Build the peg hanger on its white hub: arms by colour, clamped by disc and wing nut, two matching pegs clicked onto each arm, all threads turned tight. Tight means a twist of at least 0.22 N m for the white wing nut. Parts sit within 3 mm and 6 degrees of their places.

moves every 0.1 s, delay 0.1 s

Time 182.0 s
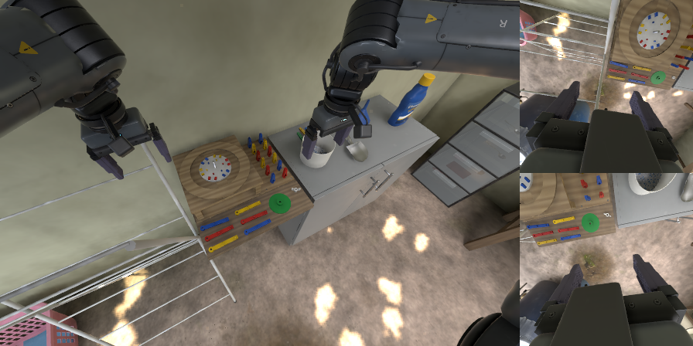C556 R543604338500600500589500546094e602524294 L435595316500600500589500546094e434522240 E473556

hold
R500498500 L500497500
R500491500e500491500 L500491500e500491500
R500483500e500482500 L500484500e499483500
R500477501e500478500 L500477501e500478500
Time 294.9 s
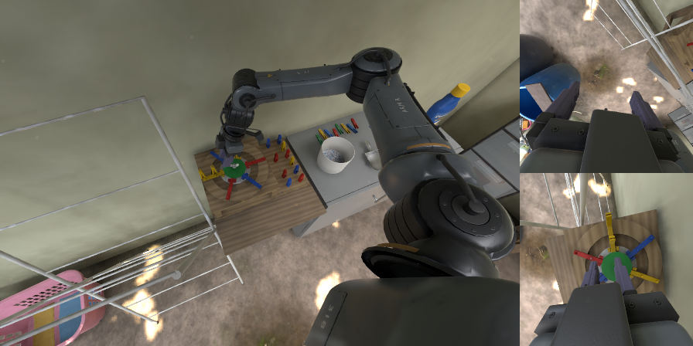C562 R472656343468594488464500593030e563575349 L433574203500600500558500582094e443508129 E445562

R557515500
R556519500500499500500
R556522500
R555524500499499500500
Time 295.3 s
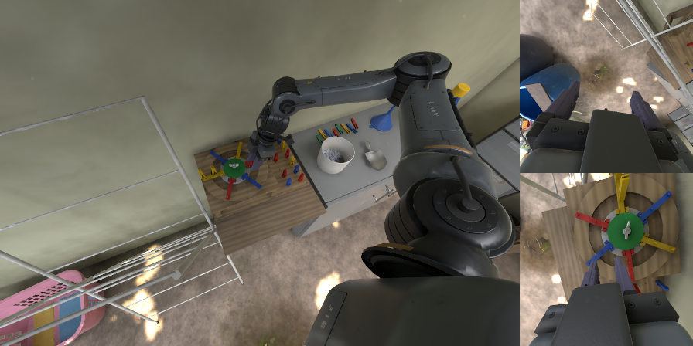C562 R498663343468594488463499593030e587575345 L433574203500600500558500582094e443508129 E445562

R553526500
R551528500500499500500
R547530500
R541531500
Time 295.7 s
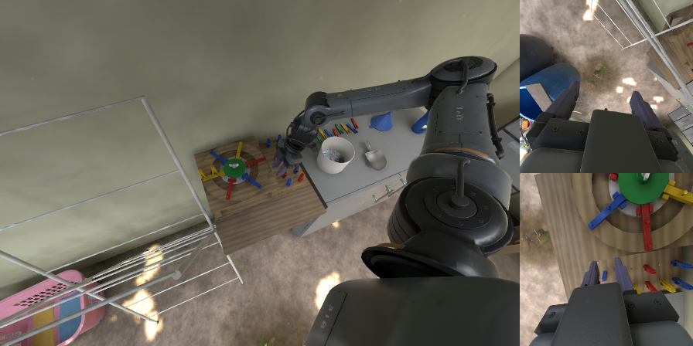C562 R521675343468594487462500592030e604573338 L433574203500600500558500582094e443508129 E445562

R530529501
R519526501
R508519500
R502512500
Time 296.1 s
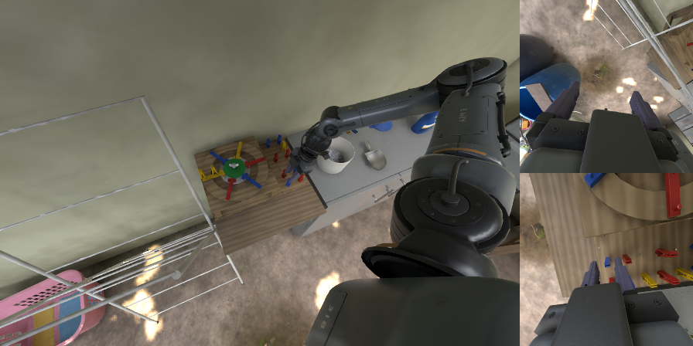C562 R532687343468594487462500592030e609572335 L433574203500600500558500582094e443508129 E445562

hold
R500501500
hold
hold
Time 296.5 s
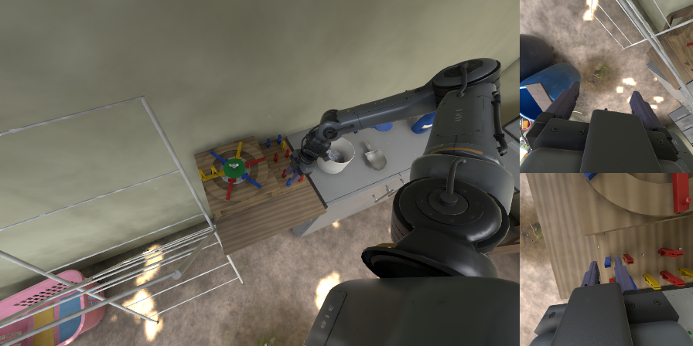C562 R533689343468594487462500592030e608573336 L433574203500600500558500582094e443508129 E445562

R500509500
R500518501500501500500
R500521500
R500519500
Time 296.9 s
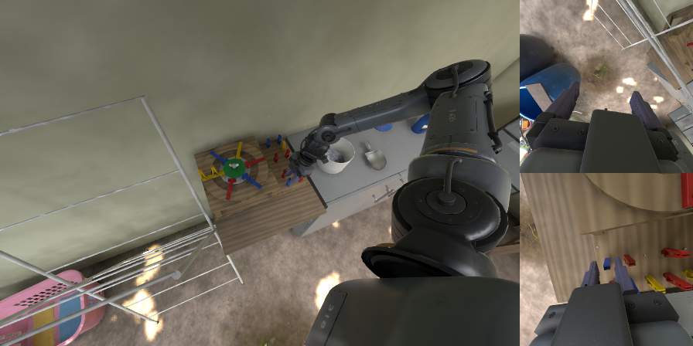C562 R533694343468594487462500593030e606575337 L433574203500600500558500582094e443508129 E445562

R500513500
R500508500500501500470
hold
R500501500500500500500
